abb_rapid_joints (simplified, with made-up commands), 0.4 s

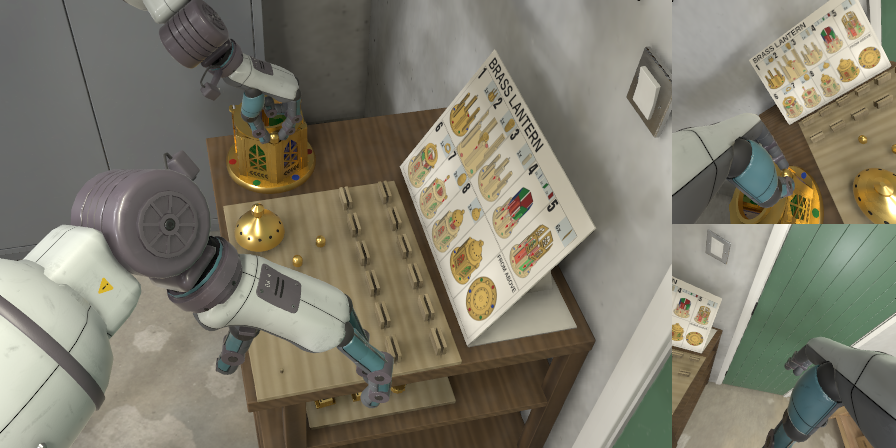R joints 79 97 -54 132 67 -81 64, 491 -488 429, 0 -1 -100, 90 -44 0, 119, tips 21 -14 152, 30 130 154, 6 130 155. L joints 104 48 -118 118 36 -61 91, 636 158 138, 0 2 -100, -100 1 0, 2, tips 22 -41 153, 24 -74 154, 9 -54 83. Torso joints 543. Base. Camera 382 -878 1109, 22 62 -75, 95 -32 2
T_ROB_R: MoveAbsJ [79.0,96.7,-53.8,132.3,67.4,-80.9,63.7], v10, fine, tool0;
T_ROB_R: g_MoveTo 119.0;
T_ROB_R: Set_thumb [21.3,-13.6,151.9];
T_ROB_R: Set_index [29.9,129.6,153.6];
T_ROB_R: Set_middle [5.8,130.3,154.5];
T_ROB_L: MoveAbsJ [104.4,48.3,-118.3,118.4,36.4,-60.8,90.6], v10, fine, tool0;
T_ROB_L: g_MoveTo 2.4;
T_ROB_L: Set_thumb [22.1,-41.5,152.6];
T_ROB_L: Set_index [24.0,-74.3,153.9];
T_ROB_L: Set_middle [9.1,-54.2,82.9];
Set_torso [542.9];
Set_base [0.0,0.0,0.0];

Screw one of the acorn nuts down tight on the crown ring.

T_ROB_R: MoveAbsJ [79.1,96.7,-53.7,132.3,67.5,-81.0,63.6], v10, fine, tool0;
T_ROB_R: Set_thumb [21.2,-13.5,151.9];
T_ROB_R: Set_middle [5.7,130.2,154.5];
T_ROB_L: MoveAbsJ [115.0,49.3,-131.5,112.5,54.4,-25.8,46.1], v150, fine, tool0;
T_ROB_L: g_MoveTo 0.0;
T_ROB_L: Set_thumb [22.5,-53.1,149.1];
T_ROB_L: Set_index [25.8,-62.9,150.3];
T_ROB_L: Set_middle [9.1,-55.2,78.5];
Set_base [0.0,-0.1,0.0];
